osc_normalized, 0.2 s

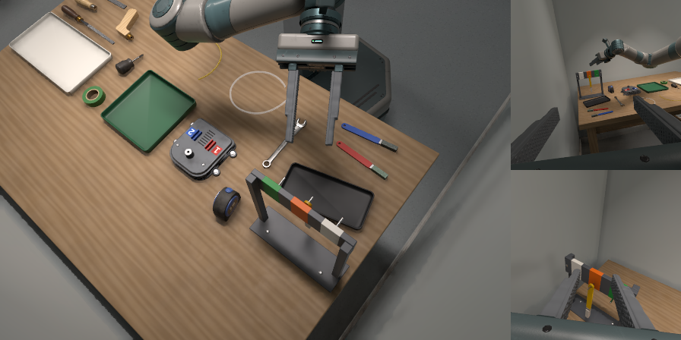R 561 -641 1157, 62 -68 -40, -75 -66 -4, 54. L 516 102 1178, 5 -99 -12, -100 -6 3, 128. Camera 798 -858 1711, -40 18 -90, 62 78 -12

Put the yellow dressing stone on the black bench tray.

[0.050, -0.012, -0.108, 0.031, 0.036, -0.144, 0.16, 0.000, -0.001, 0.000, 0.000, 0.000, 0.000, -1.00]
